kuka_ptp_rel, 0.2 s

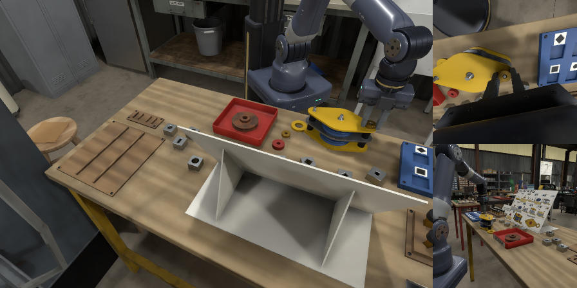R joints 6 30 76 0 74 36, 533 -49 99, 1 -1 -100, 67 74 0, 26. Torso joints 380. Camera 916 -630 607, -67 22 -70, 36 93 -6

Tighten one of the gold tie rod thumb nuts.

PTP_REL {A1 -0.01, A2 0.00, A3 0.02, A4 0.06, A5 -0.04, A6 25.72}
GRIP(0.0)
